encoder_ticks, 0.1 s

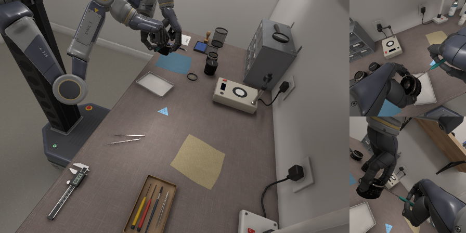R joints 7 50 -56 116 -1 -97 35, 493 6 222, 45 -3 -89, 85 31 42, 0, tips 18 36 107, 19 54 108, 7 46 63, -10 43 56, -22 42 51. L joints 38 62 -55 105 59 -99 56, 476 108 187, -23 -35 -91, -97 1 24, 55, tips 15 -13 125, 24 -83 125, 6 -84 125, -10 -43 55, -22 -42 51. Torso joints 536. Camera 685 -605 596, -8 65 -75, 94 30 16
2131,2614,1410,3371,2040,950,2452,0,18,36,107,19,54,108,7,46,63,-10,43,56,-22,42,51,2484,2759,1426,3248,2725,918,2683,55,15,-13,125,24,-83,125,6,-84,125,-10,-43,55,-22,-42,51,536

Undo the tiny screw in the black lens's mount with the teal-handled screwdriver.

2128,2614,1409,3369,2038,950,2453,1,19,42,104,20,47,103,7,46,63,-10,43,56,-22,42,51,2484,2759,1426,3248,2725,917,2683,40,19,-55,112,22,-62,121,6,-63,119,-10,-44,55,-21,-42,51,536
